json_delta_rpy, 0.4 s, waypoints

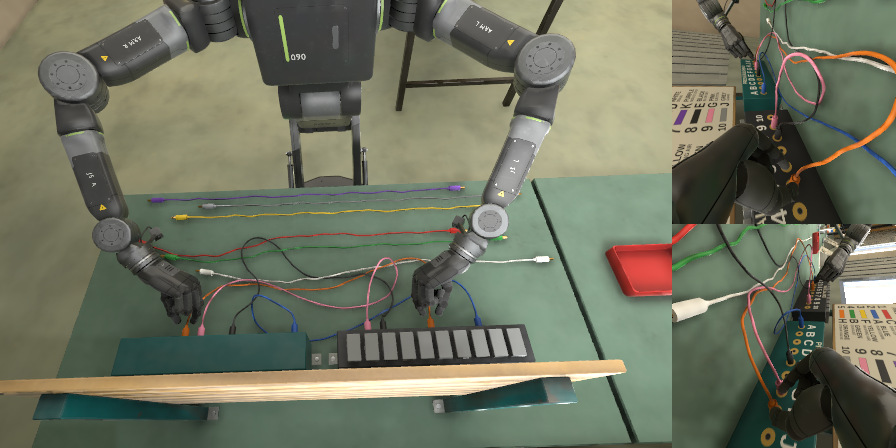R 624 -309 73, 72 -2 -69, 5 100 2, 9, tips 15 29 124, 15 64 125, 6 43 74, -10 40 66, -21 39 59. L 632 223 73, 72 -1 -69, -1 100 -2, 9, tips 15 -30 124, 15 -64 125, 7 -44 75, -10 -41 66, -21 -39 60. Base. Camera 832 32 809, -50 -1 -87, 4 100 -3

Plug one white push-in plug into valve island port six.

{"right": {"position": {"x": -19.4, "y": 1.7, "z": 15.6}, "rotation": {"roll": 0.0, "pitch": 0.0, "yaw": -12.9}, "thumb": {"thumb_x": -0.4, "thumb_y": 0.3, "thumb_z": -0.5}, "index": {"index_x": -0.5, "index_y": -0.3, "index_z": -0.1}, "middle": {"middle_x": -0.1, "middle_y": -0.3, "middle_z": 0.1}, "ring": {"ring_x": 0.0, "ring_y": 0.1, "ring_z": 0.0}, "little": {"little_x": 0.3, "little_y": -0.1, "little_z": 0.1}}, "left": {"position": {"x": -20.4, "y": 33.8, "z": 15.3}, "rotation": {"roll": 0.1, "pitch": 0.1, "yaw": 11.5}, "thumb": {"thumb_x": -0.1, "thumb_y": -0.1, "thumb_z": 0.0}, "index": {"index_x": -0.3, "index_y": -0.4, "index_z": -0.1}, "middle": {"middle_x": -0.9, "middle_y": 0.1, "middle_z": 0.2}, "ring": {"ring_x": -0.1, "ring_y": -0.3, "ring_z": -0.6}, "little": {"little_x": 0.3, "little_y": -0.3, "little_z": 0.2}}, "base": {"forward": 0.1, "left": 0.0, "turn_left": 0.0}}
